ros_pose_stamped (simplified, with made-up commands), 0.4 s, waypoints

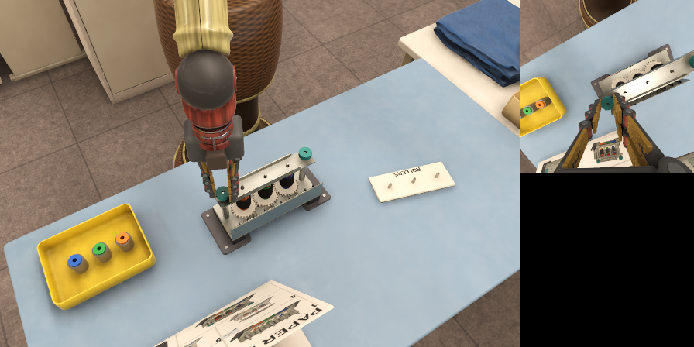R 667 -30 145, 0 0 -100, 0 100 0, 24. Base. Camera 1100 -5 817, -56 6 -82, 12 99 0
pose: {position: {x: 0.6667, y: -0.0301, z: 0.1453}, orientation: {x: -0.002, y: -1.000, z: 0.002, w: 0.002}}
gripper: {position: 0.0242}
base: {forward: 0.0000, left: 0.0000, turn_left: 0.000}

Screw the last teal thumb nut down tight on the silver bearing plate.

pose: {position: {x: 0.6665, y: -0.0300, z: 0.1457}, orientation: {x: -0.441, y: -0.898, z: -0.001, w: 0.001}}
gripper: {position: 0.0167}
